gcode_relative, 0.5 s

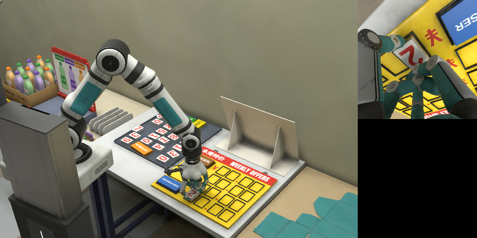R 270 -409 34, 1 -2 -100, 98 -18 1, 41, tips 0 -44 146, -14 4 118, 12 17 147, -11 18 147, 20 7 91. Base. Camera -870 -1069 1173, 72 45 -52, 51 -86 -4

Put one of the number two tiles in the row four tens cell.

G91 G1 X0.2 Y0.1 Z-3.2 A0.0 B0.0 C0.0 S39.6
M100 (thumb) 0.0 -11.3 3.7
M100 (middle) 2.1 3.6 2.8
M100 (ring) -5.3 3.2 1.9
